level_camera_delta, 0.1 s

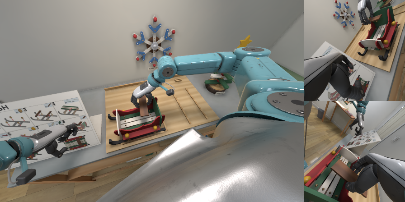R -46 420 308, 0 100 0, -99 0 -15, 35, tips 15 21 124, 24 71 126, 6 71 125. L -328 428 122, 1 100 0, -18 0 -98, 27, tips 16 -18 107, 16 -76 108, 6 -43 74. Base. Head -35 52. Camera 594, 0 79 62, 100 0 0

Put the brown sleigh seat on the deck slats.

R509517479500487499485t502517496i499490498m500492498 L500500500t500500501i499500500m500500500
